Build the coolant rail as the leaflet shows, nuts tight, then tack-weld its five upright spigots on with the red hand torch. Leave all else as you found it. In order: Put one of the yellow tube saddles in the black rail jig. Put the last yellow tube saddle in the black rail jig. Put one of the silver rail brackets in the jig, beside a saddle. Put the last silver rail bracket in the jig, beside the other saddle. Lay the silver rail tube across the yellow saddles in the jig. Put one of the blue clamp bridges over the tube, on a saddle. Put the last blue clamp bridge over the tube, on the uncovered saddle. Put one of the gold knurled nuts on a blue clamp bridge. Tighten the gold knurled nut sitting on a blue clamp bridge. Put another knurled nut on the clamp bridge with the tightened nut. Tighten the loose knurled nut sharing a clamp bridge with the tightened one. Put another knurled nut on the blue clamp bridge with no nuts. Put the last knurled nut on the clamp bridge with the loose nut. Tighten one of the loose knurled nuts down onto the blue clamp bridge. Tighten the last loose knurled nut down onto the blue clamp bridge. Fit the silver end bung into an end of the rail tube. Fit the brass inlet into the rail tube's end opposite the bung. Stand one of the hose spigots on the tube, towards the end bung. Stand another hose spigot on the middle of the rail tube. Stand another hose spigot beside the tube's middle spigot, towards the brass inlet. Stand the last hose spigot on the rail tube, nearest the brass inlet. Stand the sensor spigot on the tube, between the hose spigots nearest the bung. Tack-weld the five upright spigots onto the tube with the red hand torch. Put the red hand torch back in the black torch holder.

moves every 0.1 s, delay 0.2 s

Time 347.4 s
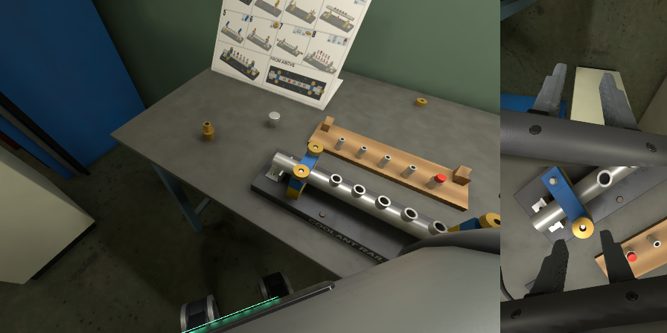C553 R589561279491600495431497572036e620528218 L397546284492599506438500421038e374519220 E483554

R500500500503457502500
R500500500501480501500
R500500500500495500464
hold
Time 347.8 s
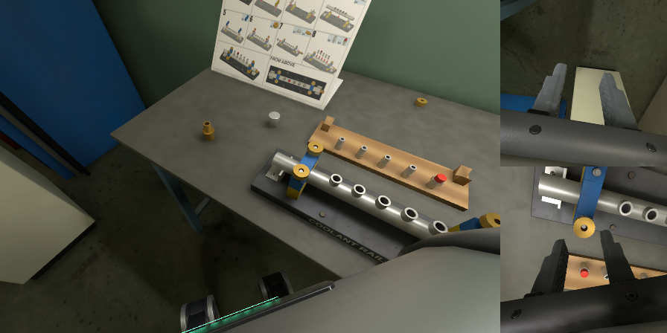C553 R589561279491600495400492503036e621532220 L397546284492599506438500421038e373519220 E483554

hold
hold
R500500500499513500500
R500500500497536499500
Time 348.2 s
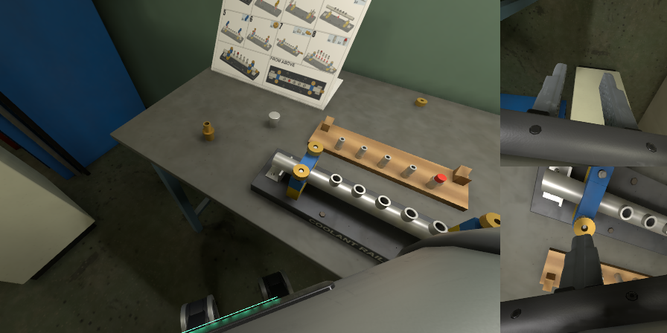C553 R589561279492600495400492499000e621532220 L397546284492599506438500421038e373519220 E483554

R500500500496551497500
R500500500495555497500
R500500500495555497500e496482492
R500500500495556497500
